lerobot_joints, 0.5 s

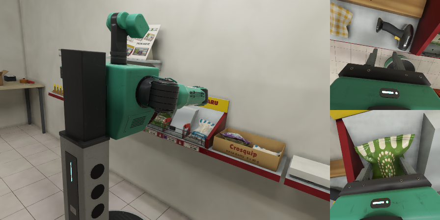R joints 83 -4 -103 86 28 -83 102, 647 158 73, 81 0 -59, 0 -100 -1, 83. L joints 83 80 -83 123 78 -79 44, 501 405 129, 25 0 -97, 1 -100 0, 44. Torso joints 604. Base. Camera -554 -712 496, 78 57 -26, 60 -79 8
{"right_j1.pos": 82.6, "right_j2.pos": -3.6, "right_j3.pos": -103.3, "right_j4.pos": 86.2, "right_j5.pos": 28.4, "right_j6.pos": -83.3, "right_j7.pos": 102.1, "right_grip.pos": 76, "left_j1.pos": 82.8, "left_j2.pos": 79.9, "left_j3.pos": -83.2, "left_j4.pos": 122.8, "left_j5.pos": 78.5, "left_j6.pos": -79.5, "left_j7.pos": 44.2, "left_grip.pos": 40, "t1.pos": 604.0, "forward.pos": 0.0, "left.pos": 0.0, "turn_left.pos": 0.0}

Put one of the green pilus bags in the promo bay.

{"right_j1.pos": 82.6, "right_j2.pos": -3.7, "right_j3.pos": -103.5, "right_j4.pos": 86.4, "right_j5.pos": 28.0, "right_j6.pos": -83.5, "right_j7.pos": 102.3, "right_grip.pos": 100, "left_j1.pos": 82.8, "left_j2.pos": 79.9, "left_j3.pos": -83.2, "left_j4.pos": 122.8, "left_j5.pos": 78.5, "left_j6.pos": -79.5, "left_j7.pos": 44.2, "left_grip.pos": 40, "t1.pos": 604.0, "forward.pos": 0.1, "left.pos": 0.0, "turn_left.pos": 0.0}
